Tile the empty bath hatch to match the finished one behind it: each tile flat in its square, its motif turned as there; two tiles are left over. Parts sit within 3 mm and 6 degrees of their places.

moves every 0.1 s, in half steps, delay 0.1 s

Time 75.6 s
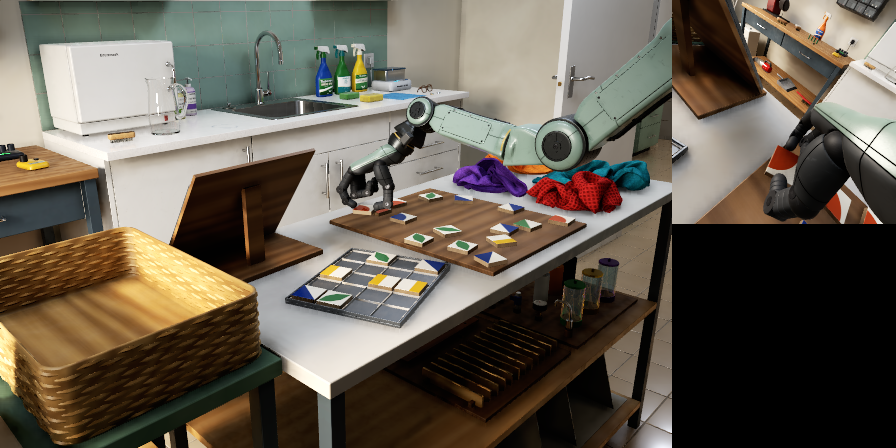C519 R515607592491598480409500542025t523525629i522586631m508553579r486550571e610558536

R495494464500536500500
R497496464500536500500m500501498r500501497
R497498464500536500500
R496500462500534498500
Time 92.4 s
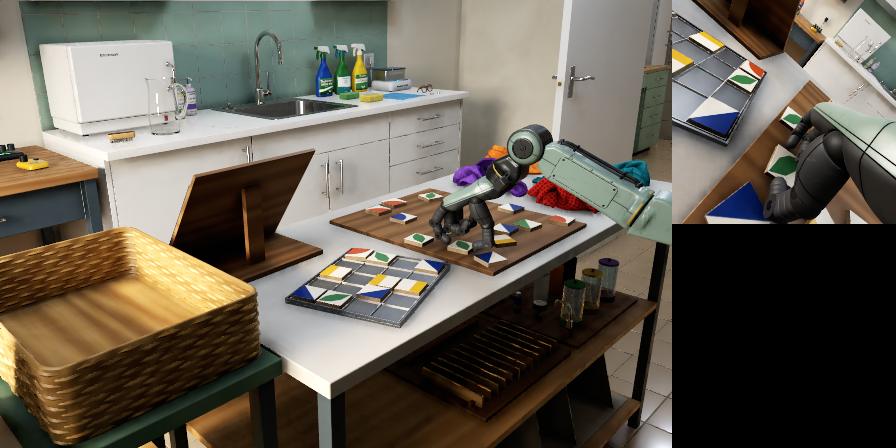C519 R565616552500600500421500561031t522521630i521591632m508552589r487548579e657585488

hold
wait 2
Rt501504499i501497499
Rt501505499i501495499
hold
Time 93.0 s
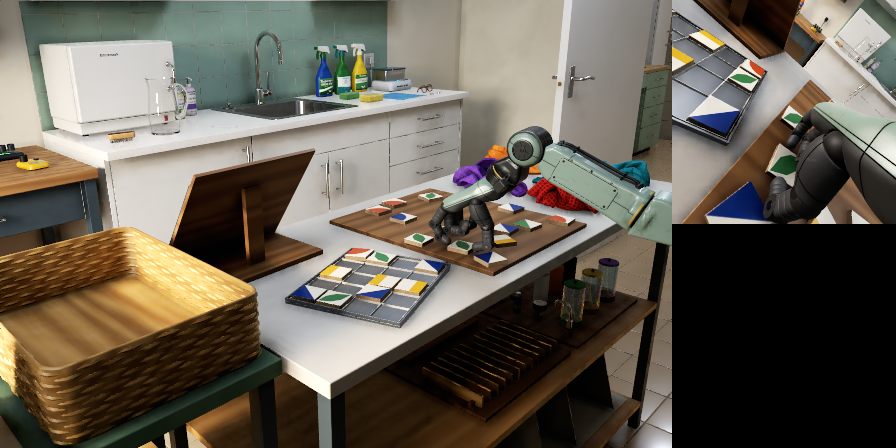C519 R565617552500600500421500562030t522522630i522590632m508552589r487548579e657585488

Ri500497499
Rt499498501
Rt499501500i500496498m500500499r500500499
Rm500500496r500500496
hold
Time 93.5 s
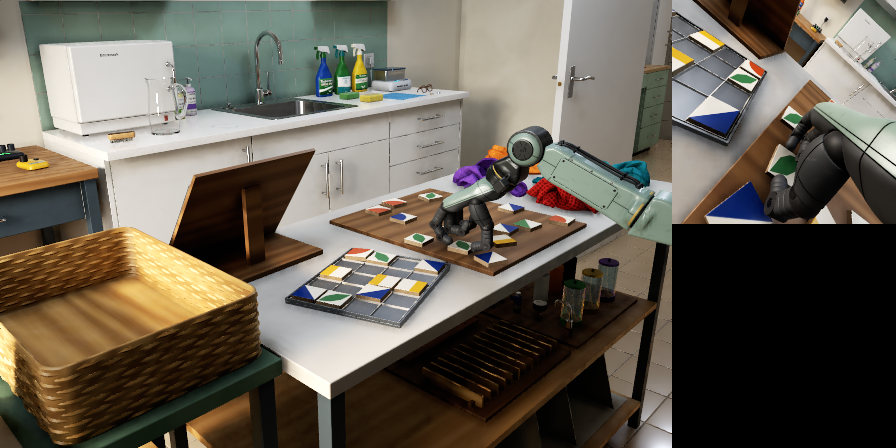C519 R565617552500600500421500562026t522524629i522586630m508552589r487548579e657585488

R500490500t501504498i501495499m500500496r500500496
R500472500i501494499m500500496r500500497
R488456485500498500500t501505498i501493499m500500496r500500497
R469450458500494500500t500505498m500500496r500501497
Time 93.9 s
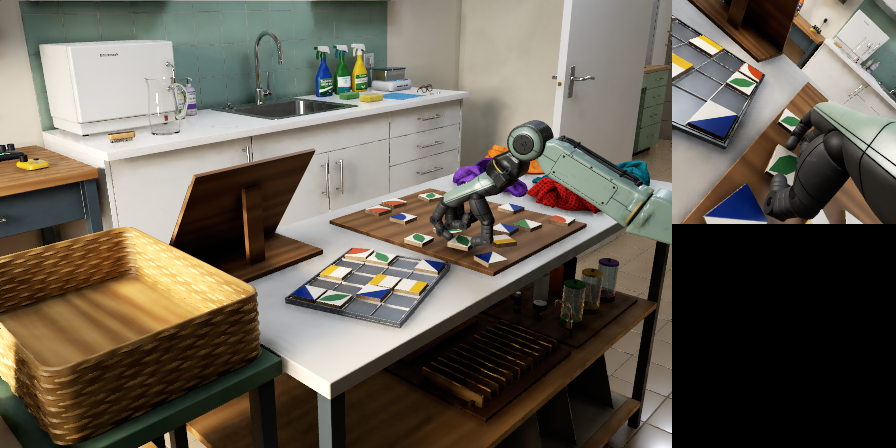C519 R565613551500600500421500561025t523525629i522586631m508553583r487549574e657585488

R451460436500490500500
R439480423500488500500i501492497m500500496r500501497
R435496415500486500500
R435500413500486500500m500501497r500501497
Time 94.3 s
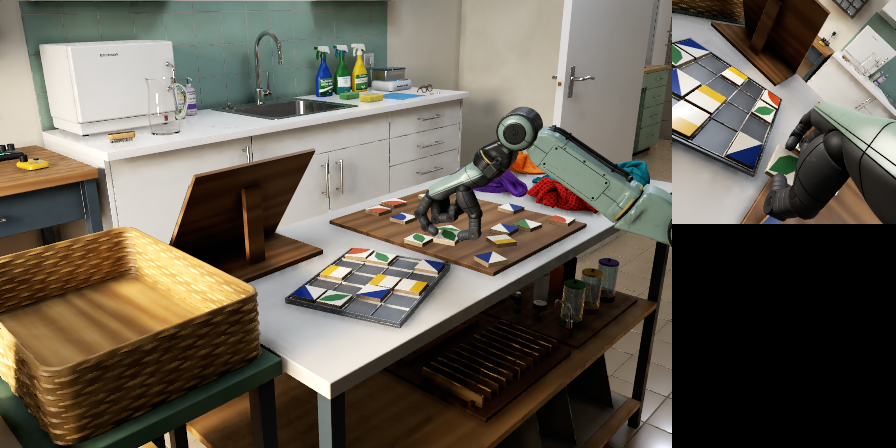C519 R553606536500600500417500555025t523525629i522586631m508553579r487550571e652585490

R440506416498488500500
R443514424498488500500
R457526443498490500500t499505498m500501499r500501499
R479534472
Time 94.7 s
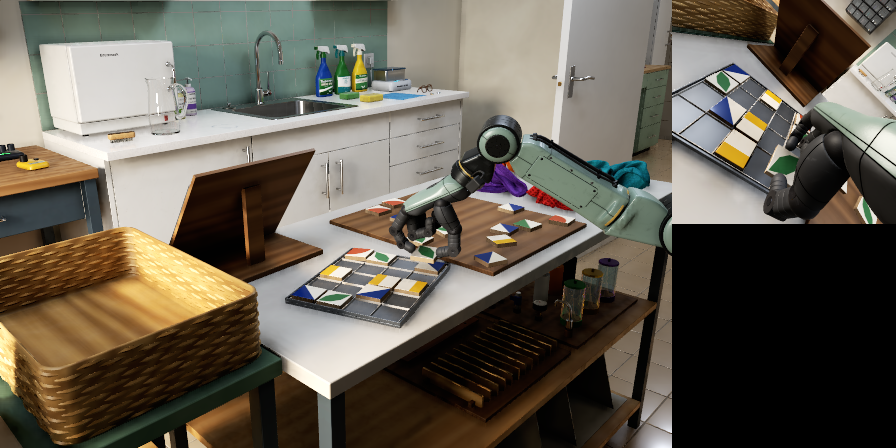C519 R540608519501600501412500547025t523525629i522586631m508554577r486551568e646584490

R494528491499498502500
R500514500
hold
hold
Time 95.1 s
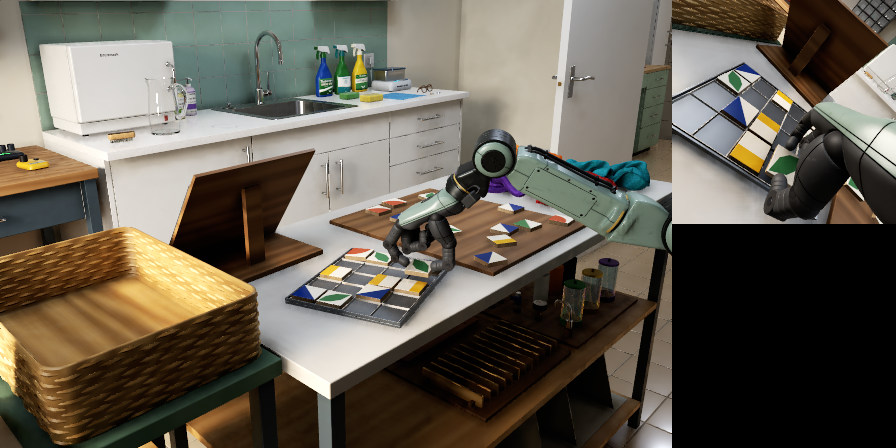C519 R538613517500600500411500546026t523525629i522586631m508554576r486551568e646585489

hold
R502504500497500503500
R502508501495500503500
R502510501493500504500
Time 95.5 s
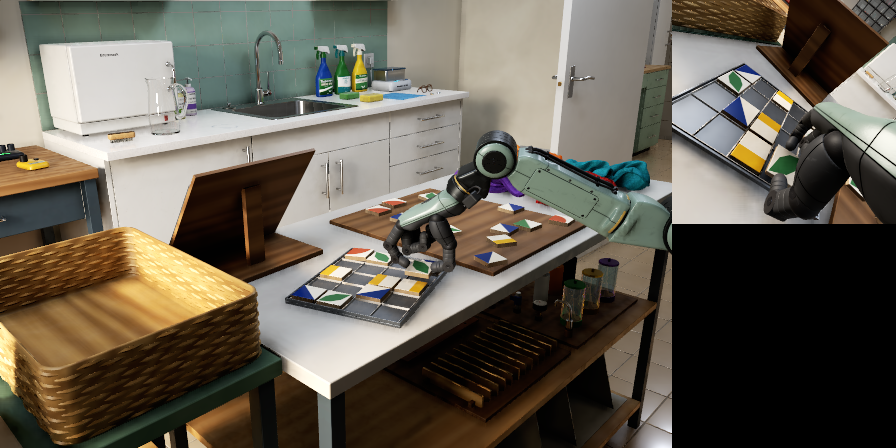C519 R538614516499600499411500546026t522525629i522586631m508554576r486551568e647585489

R500512502493500504500
R500512502495500503500
R500508500496498501500
R502506500
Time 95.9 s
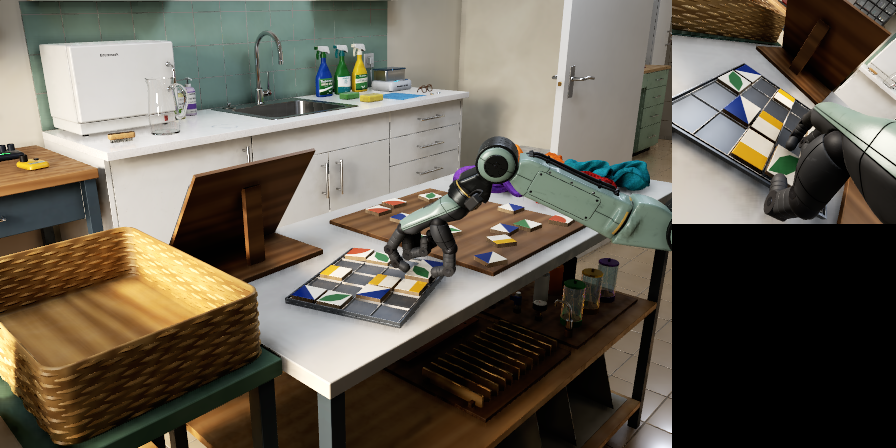C519 R539616517497600494411500546026t522525629i522586631m508554576r486551568e649585489

R500506500498500500500
hold
hold
hold
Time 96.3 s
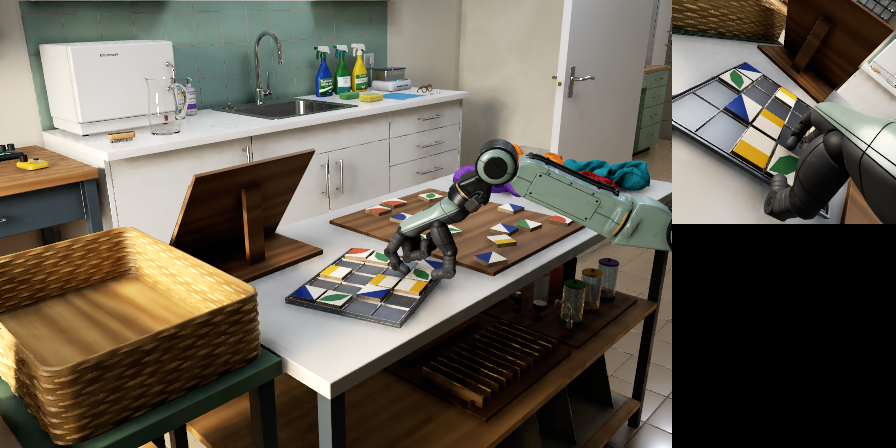C519 R539618516497600492411500545026t522525629i522586631m508554576r486551568e649585489

R500502500t500503499i501496498
Rt500499500i500499500
Ri500501500
R500498500
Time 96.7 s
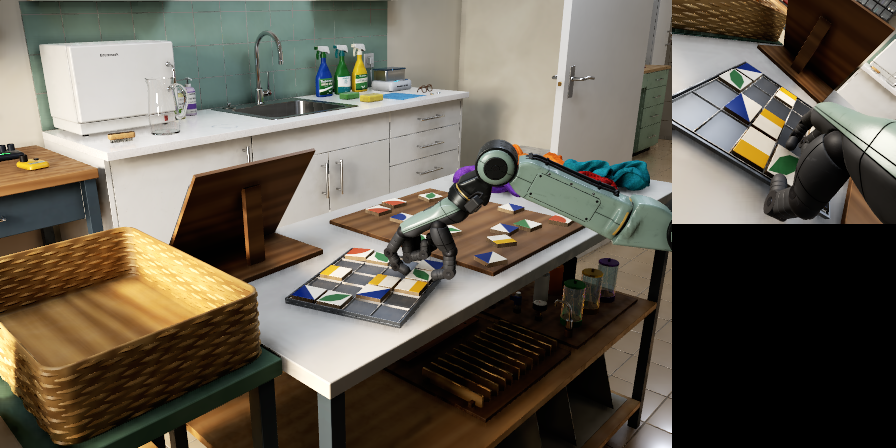C519 R539618517496600493411500545026t523525629i522586631m508554576r486551568e649585489

R500494500t500499500i500502500
R500486500t499497500i499504500m500499503r500499502
R502472501t499497501i499504501m500498508r500499506
R508460506502498500500t499498501m500498509r500497508
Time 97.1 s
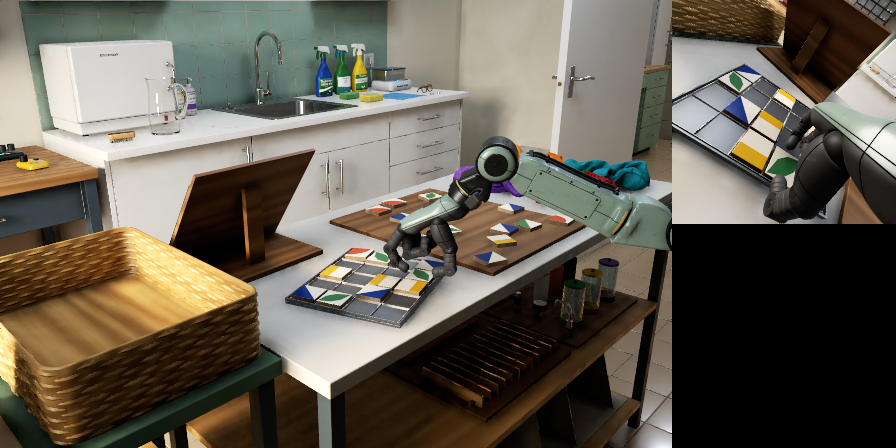C519 R539616517496600493411500545029t522523629i522588631m508554576r486551568e649585489

R527454524502486500500m500499509r500498508
R551458545502474500500m500500506r500499506
R567476559501470498500r500500504
R574492566503468497500
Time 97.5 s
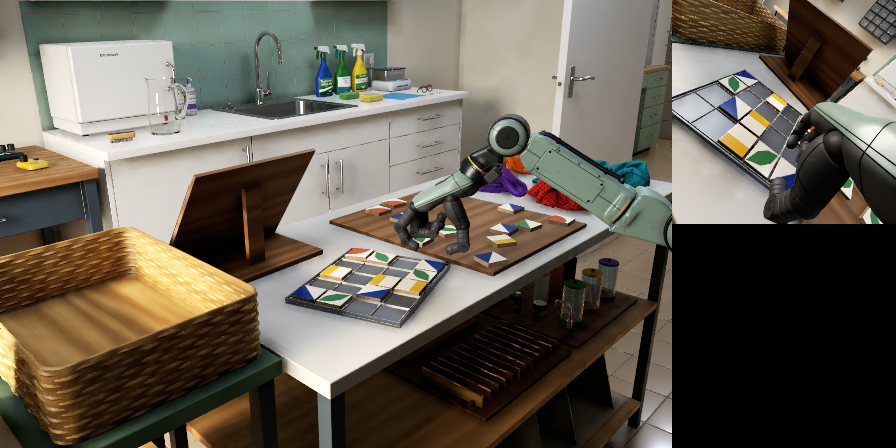C519 R547606524497600494406499533031t521521630i521591632m508552588r487548578e650585490

R577500567504468499500m500500501
R576502565504468499500
R574500566503468497500
R577500567503468497500
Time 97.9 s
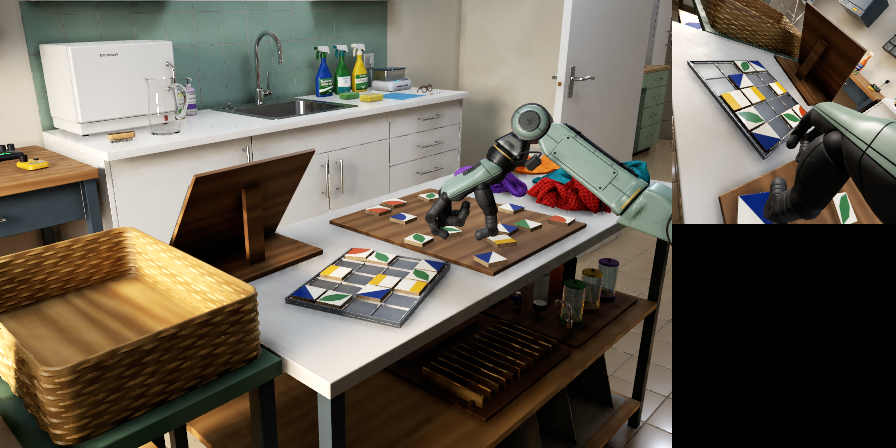C519 R564606538499600496400499508031t521521630i521591632m508552589r487548579e654585491

R577502569503470497500
R575502568503470497500
R572506562503470497500
R564512556501474498500
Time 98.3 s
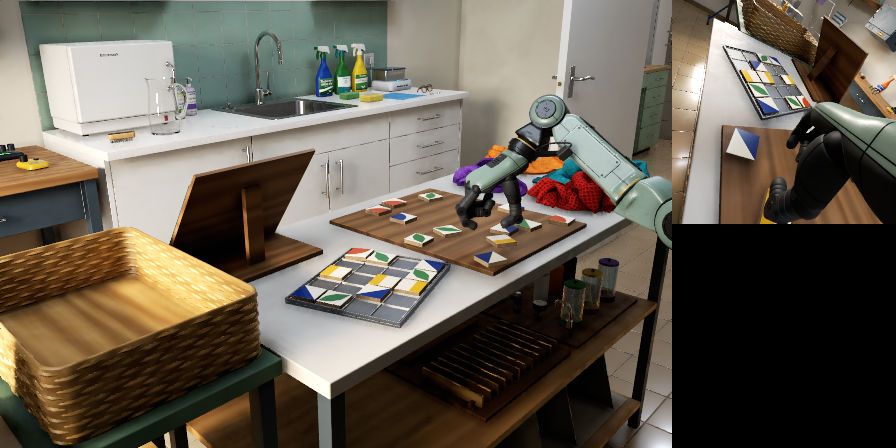C519 R581606553499600499401499485031t521521630i521591632m508552589r487548579e653585496

R540522537501484498500
R519528518501492498500
R507520504
hold
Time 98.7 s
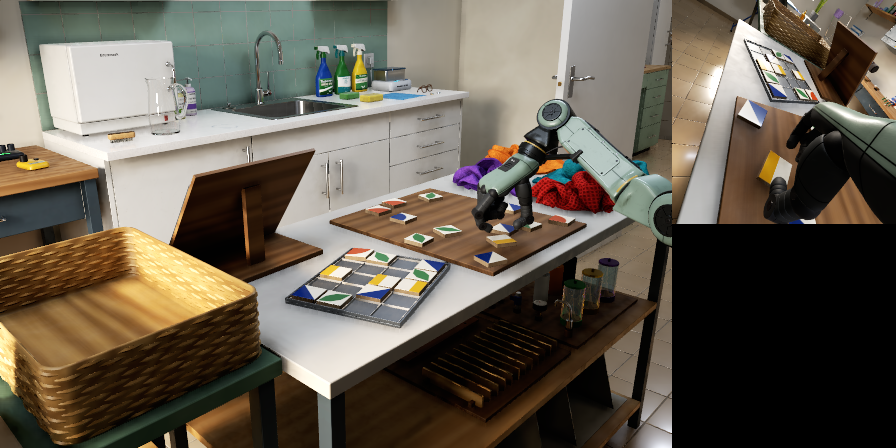C519 R588611560500600500404499474031t521521630i521591632m508552589r487548579e652584501

hold
hold
R500510500
R500520500
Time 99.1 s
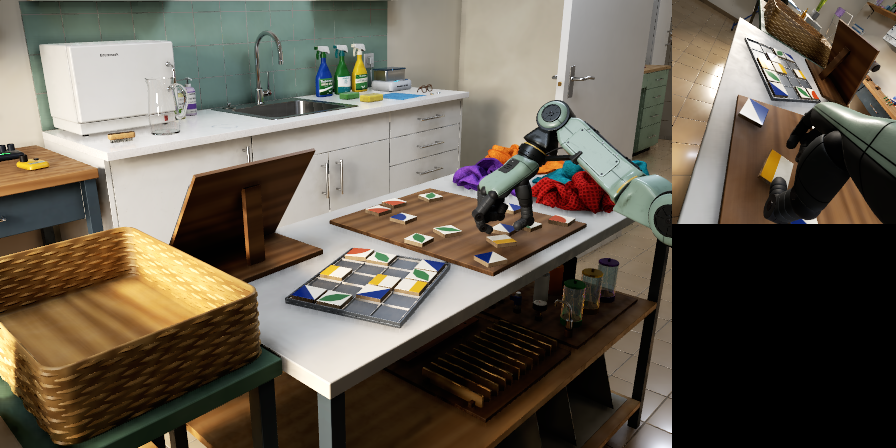C519 R588611560500600500403500474031t521521630i521591632m508552589r487548579e652584501

R500522500
R500520500
R500516500
R500510500
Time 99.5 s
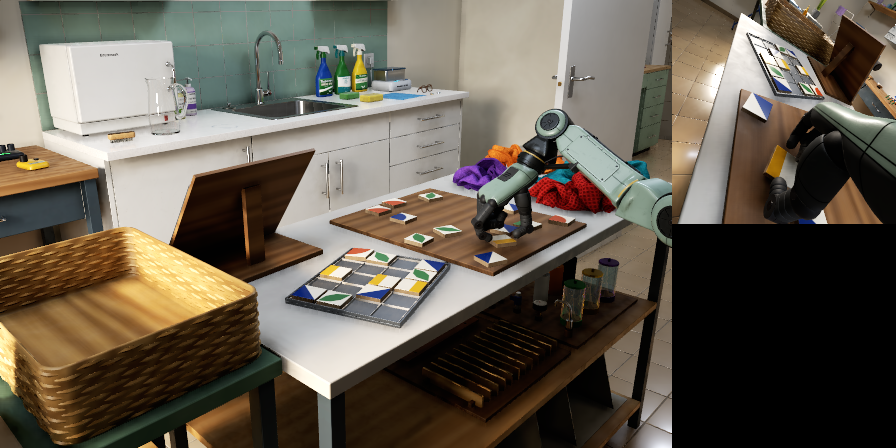C519 R589616560500600500403500474031t521521630i521591632m508552589r487548579e653584500

hold
R500502500
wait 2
Rt500502498i500499498
Rt501505498i501495498
Ri501495499
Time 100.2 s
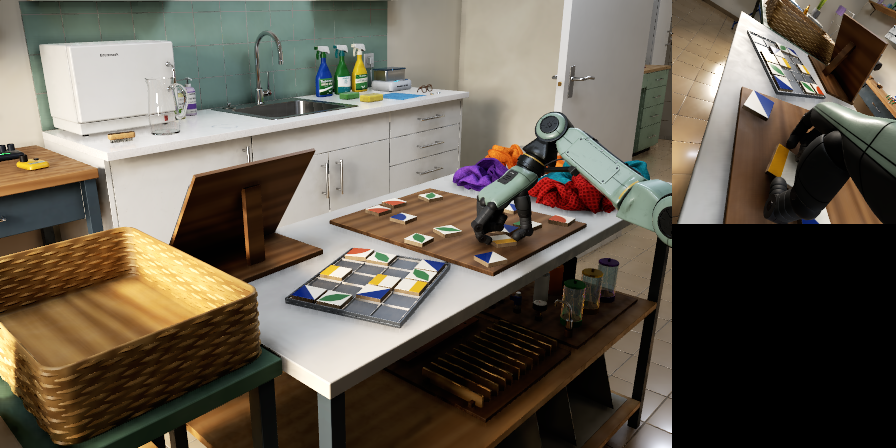C519 R588617560500600500403500474031t521522630i522590631m508552589r487548579e653584499

Rt501504500i501495500
Rt500497501i500500501
Rt500500501i500498499m500500499
Rt499502500i500497499m500500497r500500497
R500500500t500503500m500500496r500500496
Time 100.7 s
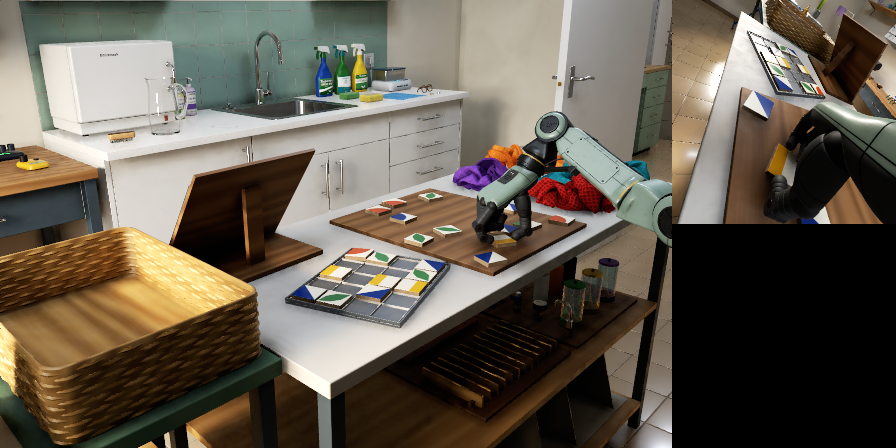C519 R588617560500600500403500474026t522524630i522586630m508552589r487548579e653584499

Rt500504498i500495499m500500496
Ri501495499m500500496r500500497
R500498500m500500497r500501497
R500482500t501505499i501494499m500500497r500501497
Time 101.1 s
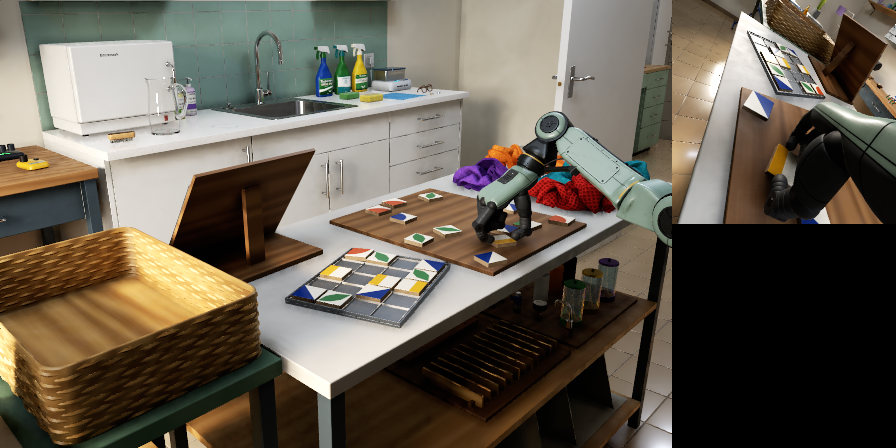C519 R588617560500600500403500474025t522525629i522586630m508552584r487549575e653584499

R493464498500498500500t501505498m500500497r500501497
R471454485500488500500i501493498m500500496r500501497
R445452469500480500500
R423468458500476500500t500506498i501493497m500501497r500501497
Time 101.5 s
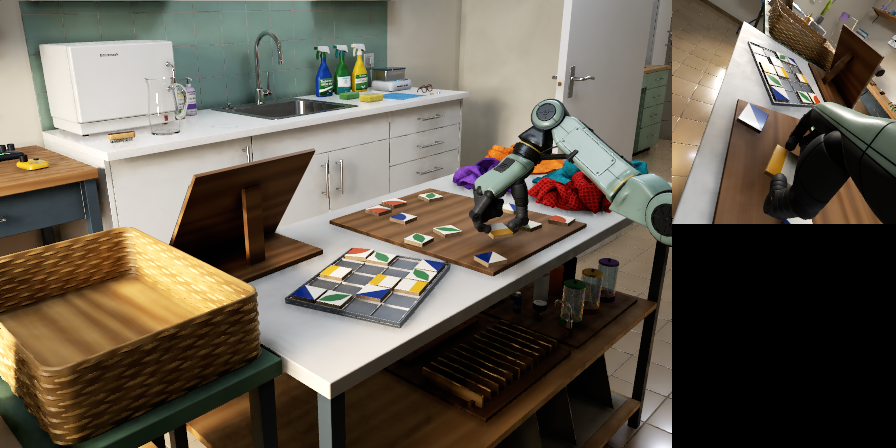C519 R584609557500600500405500468025t523525629i523586631m508552580r486550571e651584502

R413490452498474500500
R409498451498472500500
R409500451499474502500t499506498m500501498r500501499
R409500449499474502500
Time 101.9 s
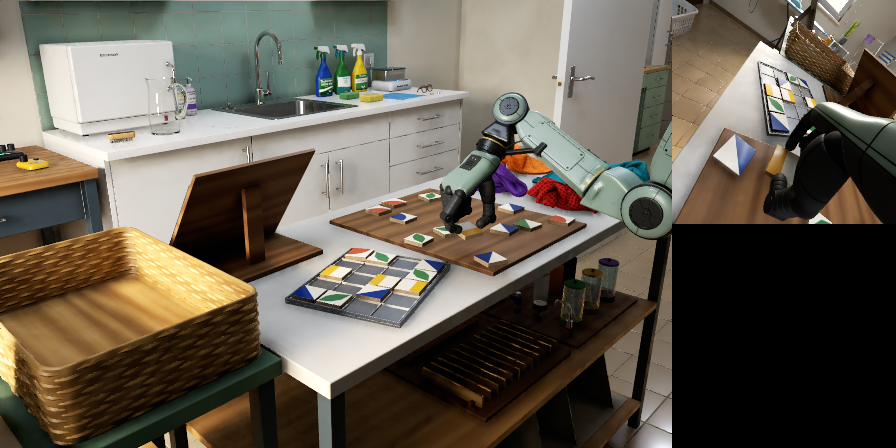C519 R567606548501600500412501452025t523525629i523586631m508553577r486551569e642582507

R409500449500474502500
R409500451500474502500
R409500451499474502500
R409500451499474502500
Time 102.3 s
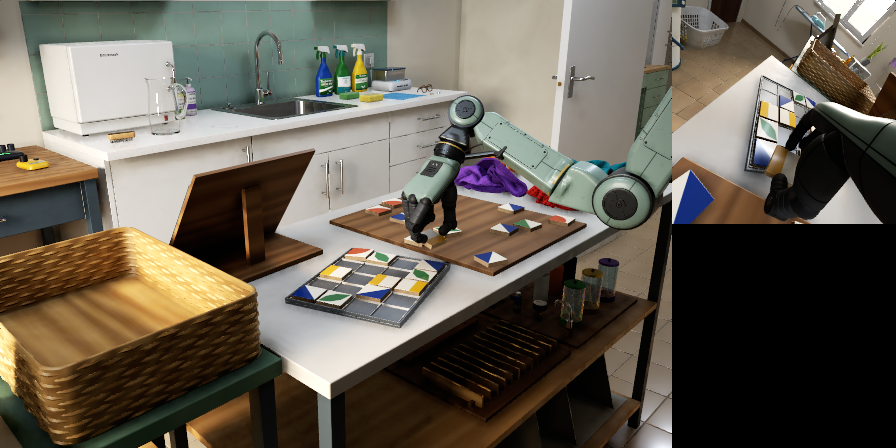C519 R544606536501600501426501433025t522525629i523585631m508554576r486552568e629578510

R409500451499474502500
R409500449499474502500
R409500451500474502500
R416510455500474502500
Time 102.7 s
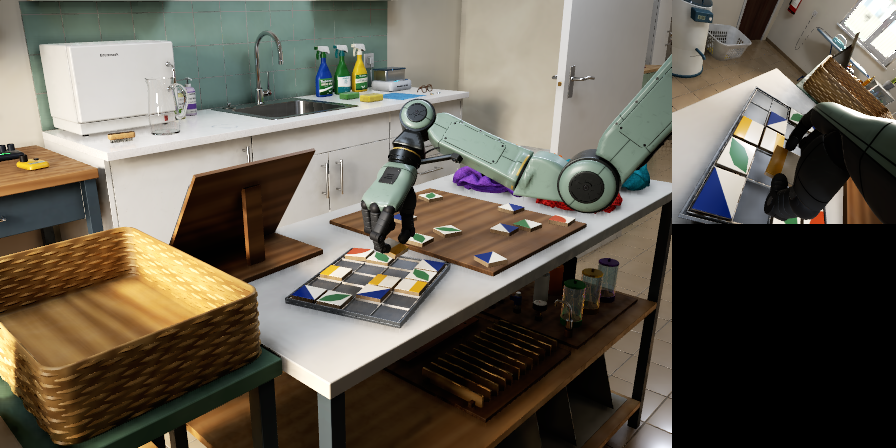C519 R524606524501600500441501419025t522526629i523585631m508554576r486552568e613570512

R426520461499478502500
R455530476499486502500
R483532492
R498522499500498502500
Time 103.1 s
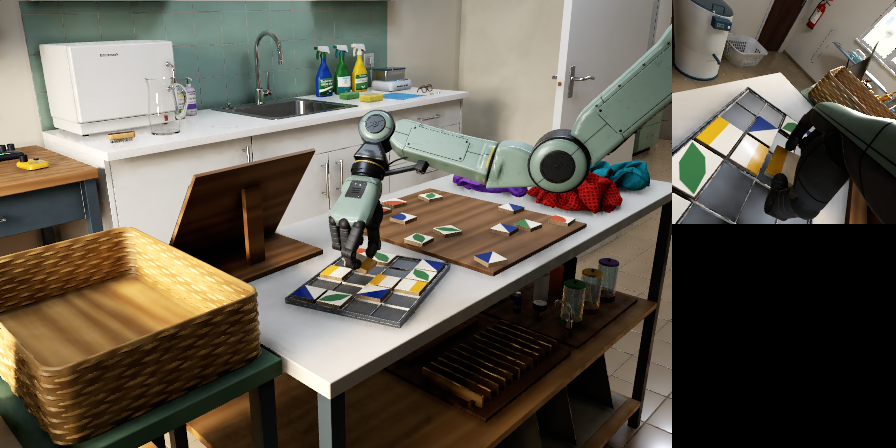C519 R511610517501600500453500412025t522526629i523585630m508554576r486552568e599561513

hold
hold
hold
R499504502498500499500
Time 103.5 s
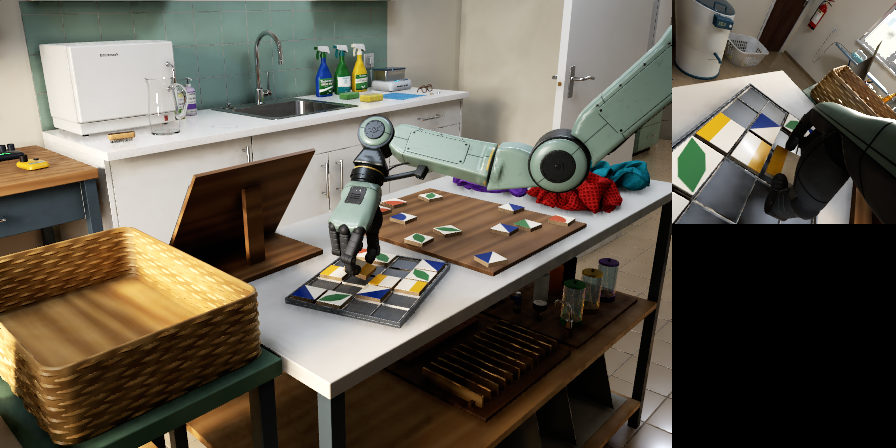C519 R511613517501600500454500411025t522526629i523585630m508554576r486552568e598561513

R499510502497500495500
R498512500496498491500
R500512500496498491500
R498508500496498493500
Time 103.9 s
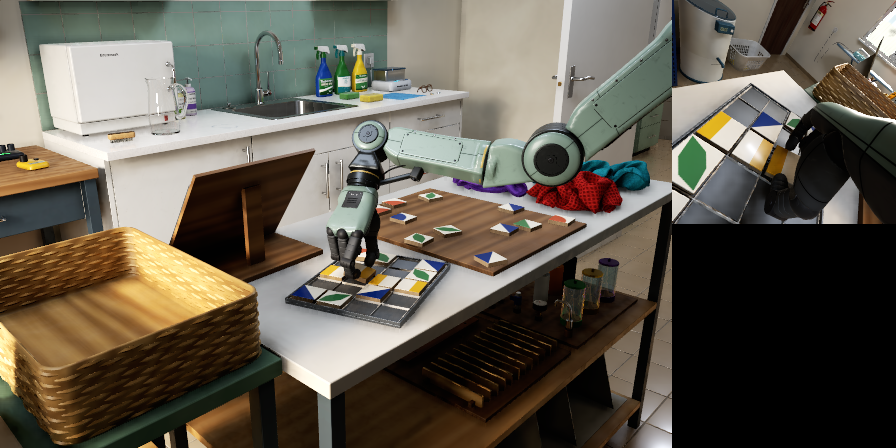C519 R511615517505600498454500411025t522526629i523585630m508554576r486552568e596558514

R500508500499500494500
R500506500500500498500
R500508500
hold
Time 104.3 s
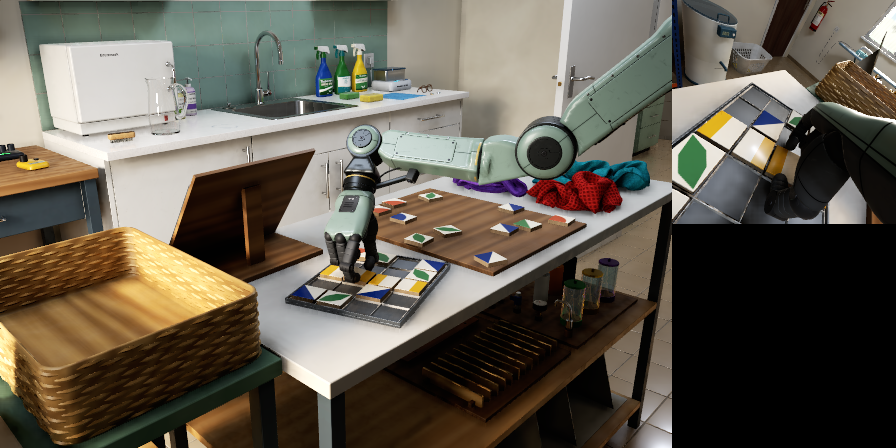C519 R510617517509600496455500411025t522526629i523586630m508554576r486552568e593555515

hold
hold
R502502500t500503499i500496499
Rt501500500i500499500
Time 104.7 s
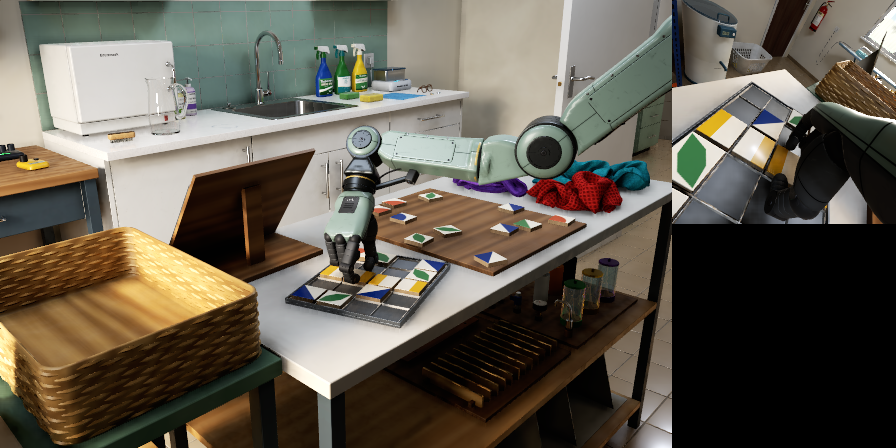C519 R510618517509600496455500411025t522526629i523586630m508554576r486552568e593555515

Rt500499500i500501500
R500498500
R500494500t499498500i500502500
R500488500t499497501i499504500m500499504r500499503
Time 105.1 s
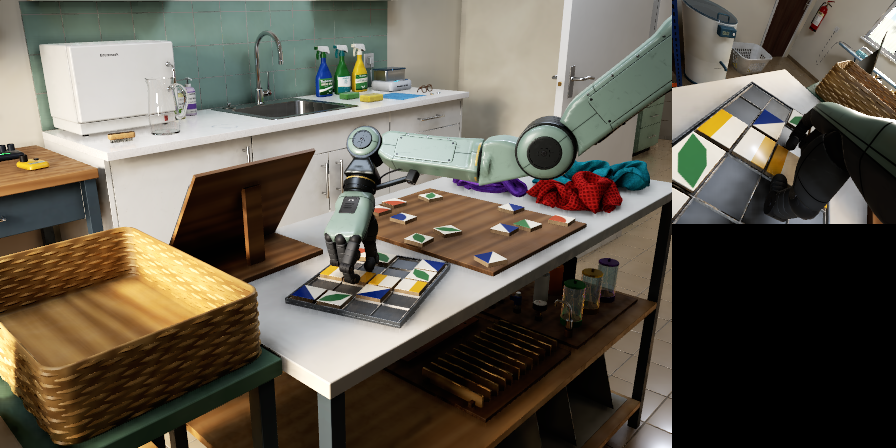C519 R510617517509600496455500411027t522525629i522587631m508554576r486552568e593555515

R502472501i499504501m500499507r500499506
R506456509500502500500m500500507r500499506
R525454533500506502500m500500507r500499506
R544460561500510502500m500500506r500498505
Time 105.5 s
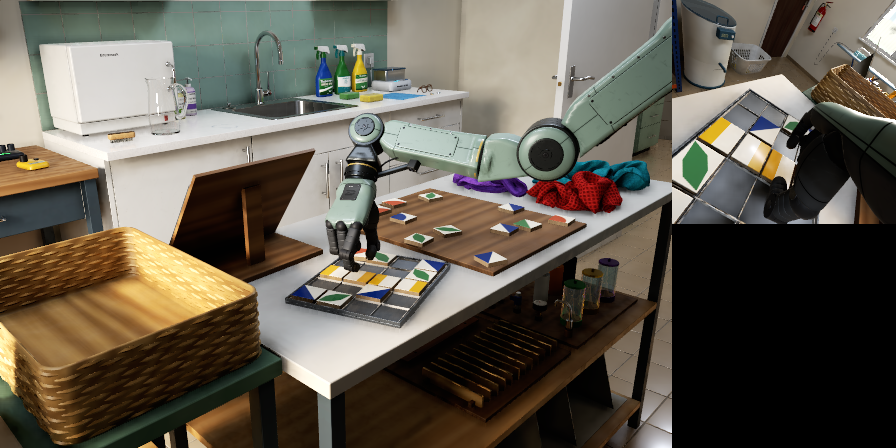C519 R512610519508600496454500411031t521522630i522591631m508553583r486551574e594556515

R557476578501512504500m500499506r500498505
R561492586503512503500
R563502585502510501500
R563502585502510501500
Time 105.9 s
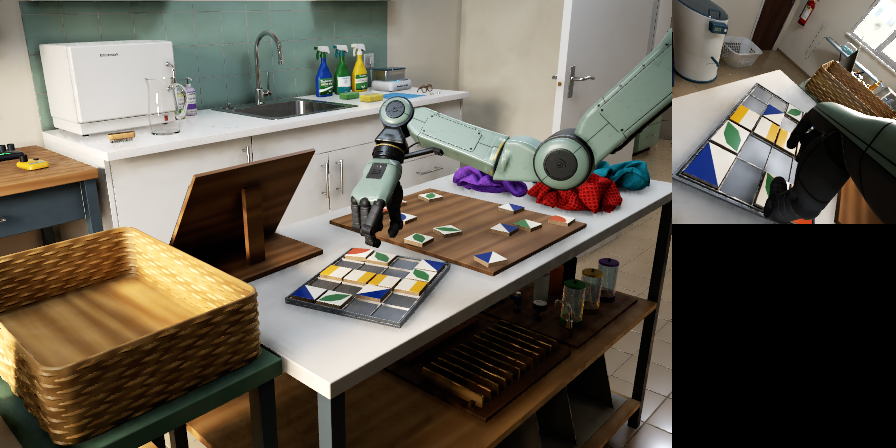C519 R524606536504600497446500416031t521522630i522591631m508552589r487548579e604562520

R563500587503512503500
R561500586503512503500
R558506580503512503500
R552510574504510501500
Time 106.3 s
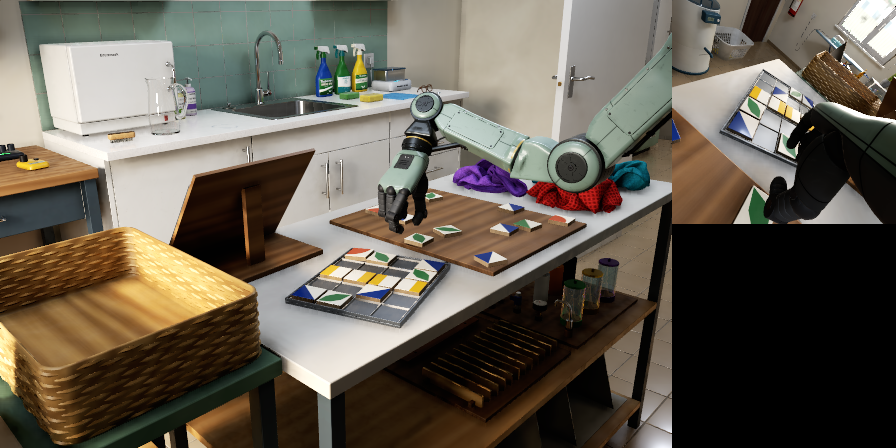C519 R538606555501600498439499421031t521522630i522591631m508552589r487548579e614565526

R535522549504506501500
R518528522
R506520507
hold
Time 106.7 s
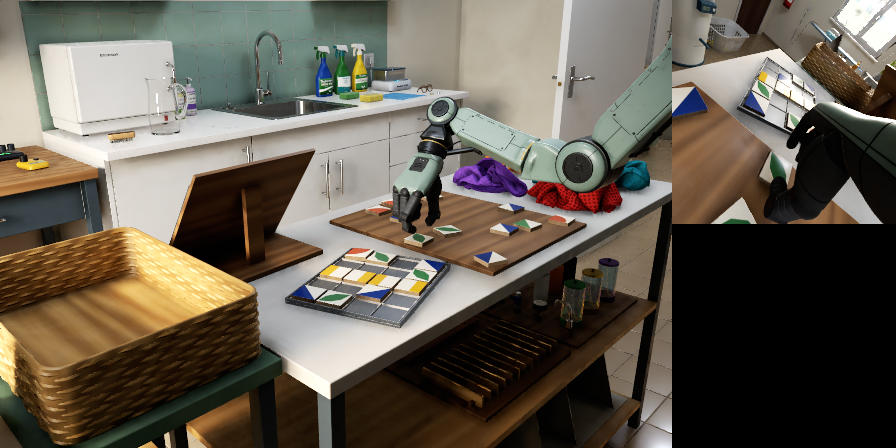C519 R545611564500600500436500423031t521522630i522591631m508552589r487548579e619566529

hold
hold
R502510500
R501520498
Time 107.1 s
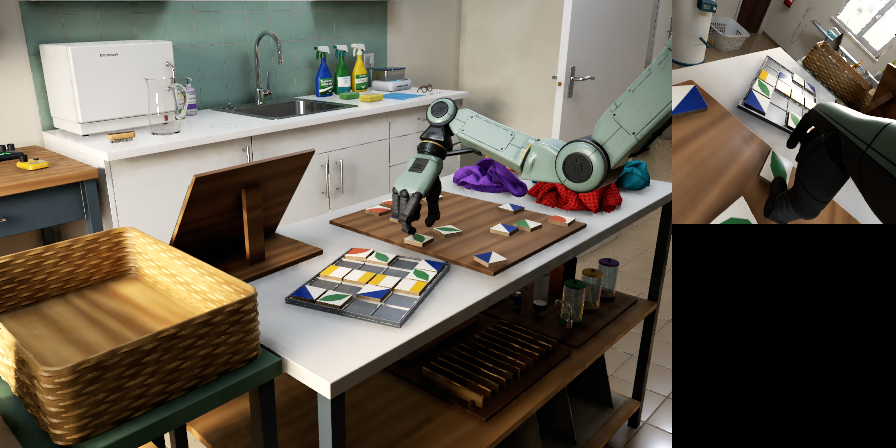C519 R544611564500600500436500423031t521522630i522591631m508552589r487548579e619566529

R500522498
R498518500
R500514500
R500510500
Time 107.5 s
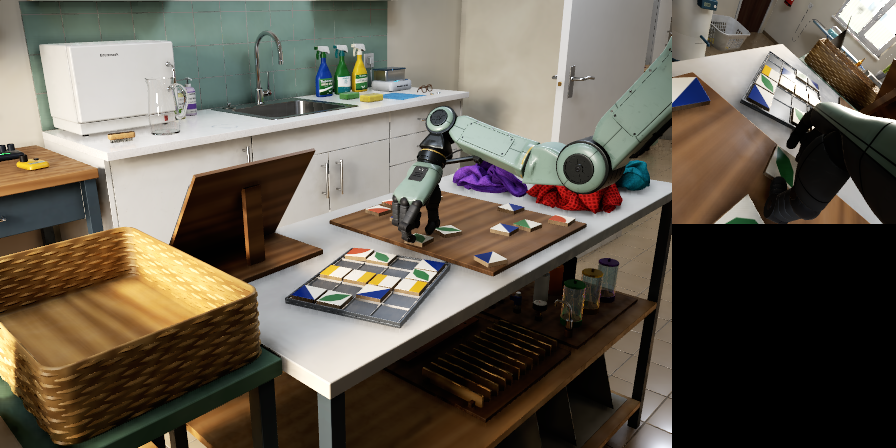C519 R544616564500600500436500423031t521522630i522591631m508552589r487548579e619567529

hold
R500500500
R500500500
hold
Rt500502499i500498499
Rt501505499i501495499
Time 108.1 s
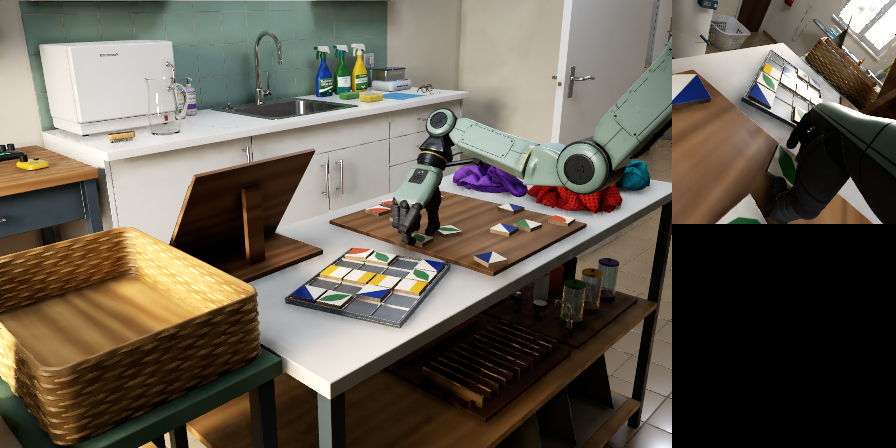C519 R544617564500600500436500423031t521522630i522591631m508552589r487548579e619567529

hold
Ri501496500
Rt500497501i500499500
Rt499500500i500497499m500500499
R500498500t499501500i500496499m500500497r500500497
R500484500m500500496r500500496
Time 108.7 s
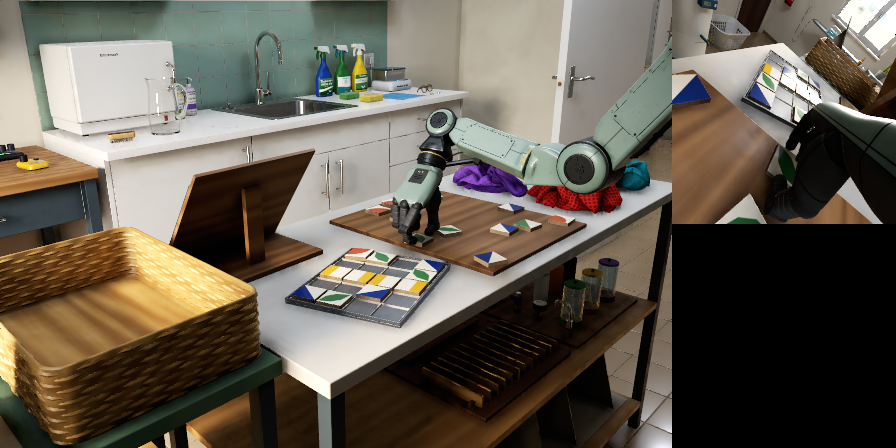C519 R544617564500600500436500423026t522524630i522586631m508552589r487548579e619567529

R500468498500502500500t501505498i501495499m500500496
R498464492498514500500t501506497i501494498m500500496r500500497
R497468486498526500500m500500496r500500497
R494476483500532500500t500507498i501492498m500500496r500500497
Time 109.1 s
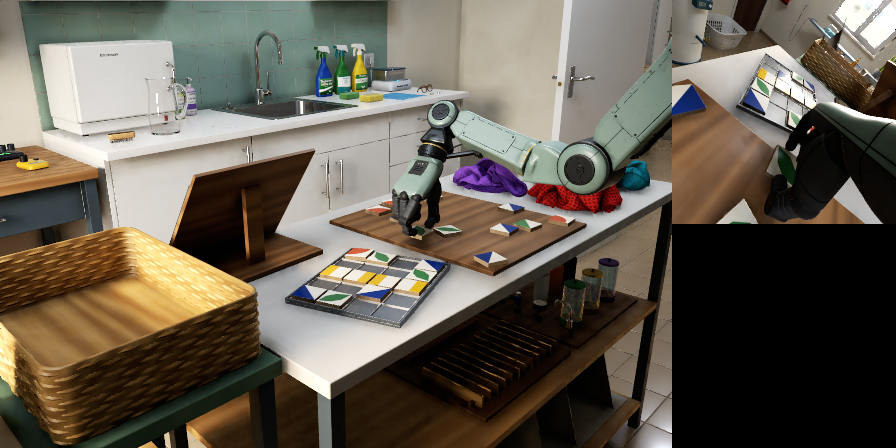C519 R544611563500600500432500427025t522525630i523585631m508553584r487548575e620568528

R492482477500534500500m500500496r500501497
R491488473500534500500m500500496r500501497
R489492472500534500500
R489494472500534500500i501492497m500501497r500501497
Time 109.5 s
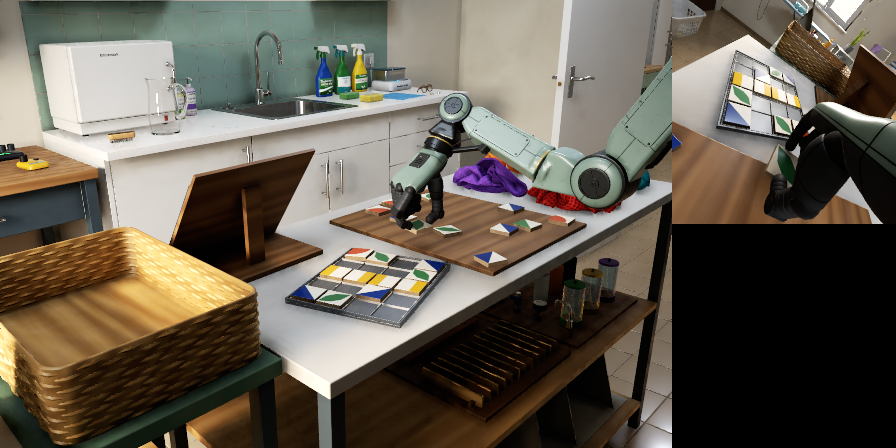C519 R542607559500600500416500446025t522525630i522585631m508553579r487549571e624573521

R488496470500536500500
R488500470500536500500
R489500472500534500500m500501499r500502499
R488500470500534502500
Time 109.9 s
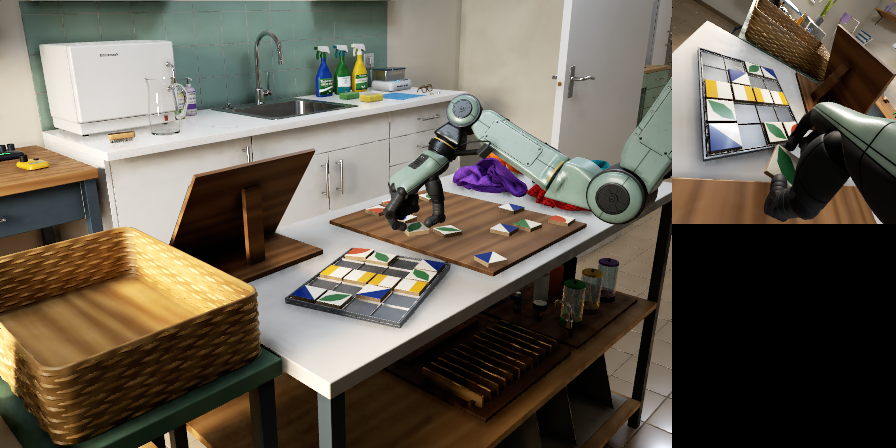C519 R540606552500600500404500472026t522525630i522585631m508554576r486550569e629577513

R488500470500534502500
R490500469500534500500
R488500470500534500500
R488502470500534500500
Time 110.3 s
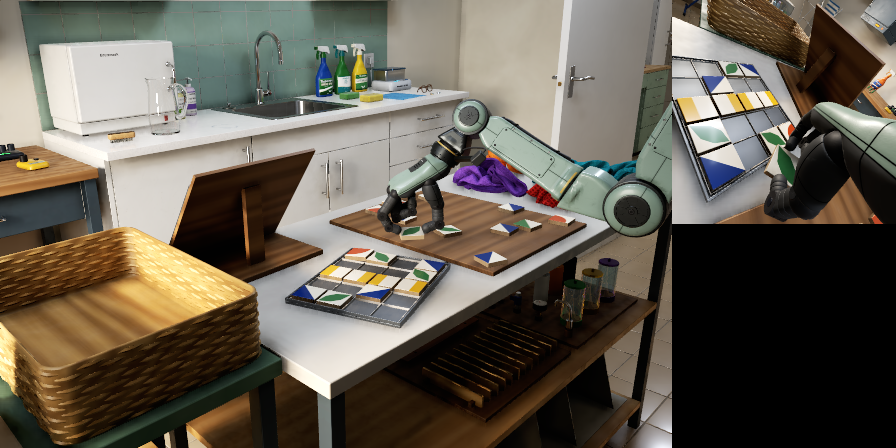C519 R537606545500600500400500498026t522525630i522585631m508554576r486552568e633580505

R491504471500534500500
R489504472500534502500
R489508472500534502500
R492514475502532500500
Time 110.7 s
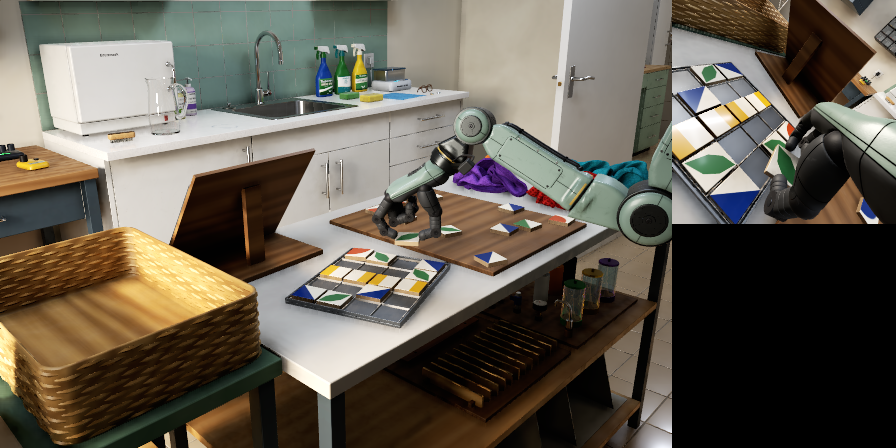C519 R535607539500600500403500525026t522525630i522585631m508554576r486552568e636582499

R493518481502528500500
R495524489500518500500
R499526494500508500500
R500516498
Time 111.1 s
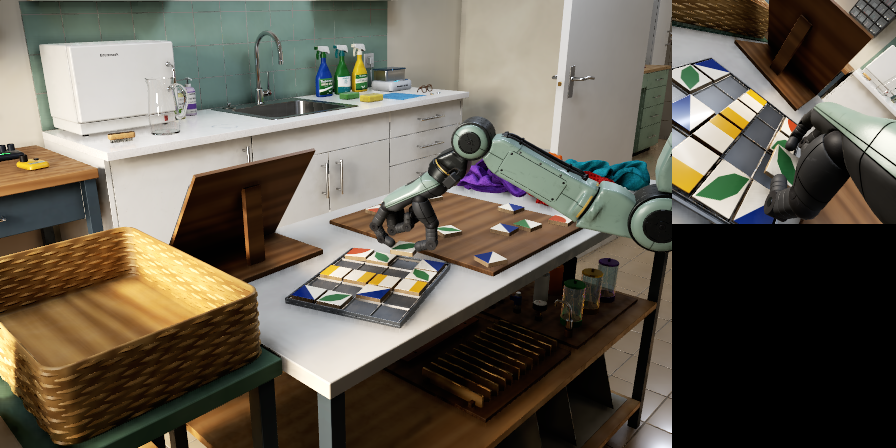C519 R533611535500600500411500545026t522525630i522585631m508554576r486552568e637583495

hold
R500500500
hold
hold
R502506500
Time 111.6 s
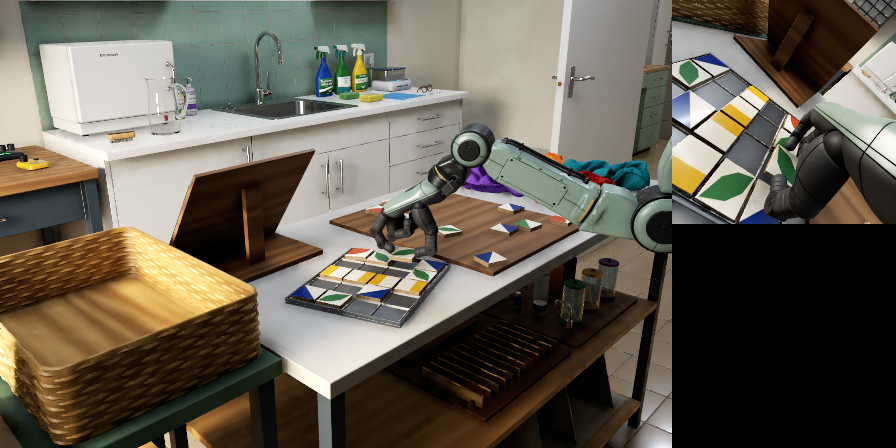C519 R533613535500600500411500546026t522525630i522585631m508554576r486552568e638583495

R502512500500498500500
R502514500
R500512500
R500510500
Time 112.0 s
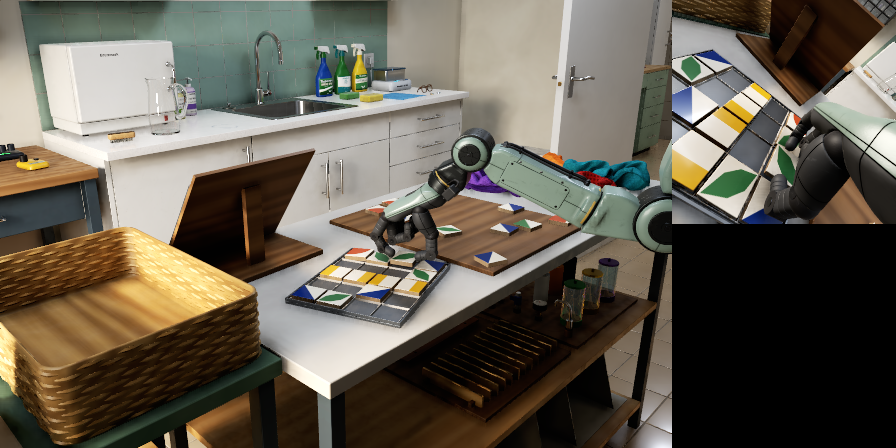C519 R533615535500600500411500545026t522525630i522585631m508554576r486552568e639583495

R500508500
hold
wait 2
Rt500503499i501496498
R500502500t500501500i500499500
